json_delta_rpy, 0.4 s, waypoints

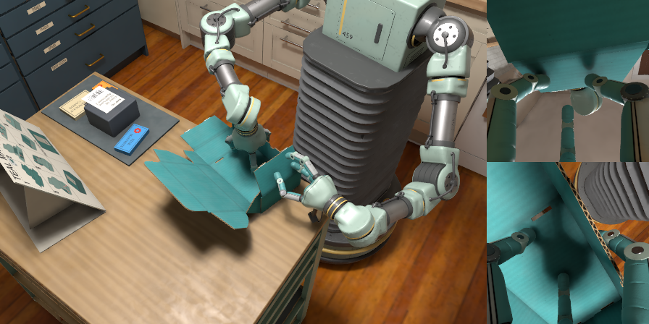R 482 -54 27, -24 -9 -97, -41 91 2, 79, tips 0 -54 146, 38 19 147, -43 17 145. L 512 103 127, -8 -100 -1, 93 -7 -36, 51, tips 0 33 146, 28 -19 147, -29 -17 146. Base. Camera 1103 551 1031, -44 -46 -77, -71 70 -1

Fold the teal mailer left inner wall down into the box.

{"right": {"position": {"x": -1.8, "y": -3.5, "z": -10.6}, "rotation": {"roll": -1.2, "pitch": 1.7, "yaw": 0.2}, "grip": 0.46, "index": {"index_x": -16.6, "index_y": -6.5, "index_z": -3.8}, "middle": {"middle_x": 0.3, "middle_y": 4.0, "middle_z": 2.7}}, "left": {"position": {"x": 14.2, "y": 5.6, "z": -18.3}, "rotation": {"roll": 11.5, "pitch": 8.1, "yaw": 1.4}, "grip": 0.39, "thumb": {"thumb_x": 0.0, "thumb_y": 0.7, "thumb_z": 0.1}, "index": {"index_x": 7.9, "index_y": 2.6, "index_z": 1.1}, "middle": {"middle_x": -0.3, "middle_y": -0.2, "middle_z": 0.1}}, "base": {"forward": 0.1, "left": 0.1, "turn_left": 0.0}}
